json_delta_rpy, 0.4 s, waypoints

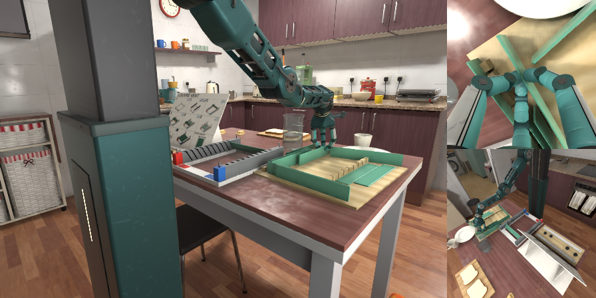R 719 32 47, 21 -1 -98, -86 -48 -18, 0, tips 0 -6 151, 10 6 152, -5 3 151. Base. Camera -252 -448 322, 64 73 -26, 75 -66 -2

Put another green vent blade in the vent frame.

{"arm": {"position": {"x": 0.1, "y": 0.9, "z": 34.2}, "grip": 0.16, "thumb": {"thumb_x": 0.0, "thumb_y": 20.0, "thumb_z": -13.5}, "index": {"index_x": -28.9, "index_y": -16.7, "index_z": -23.1}, "middle": {"middle_x": 26.5, "middle_y": -15.2, "middle_z": -23.4}}}
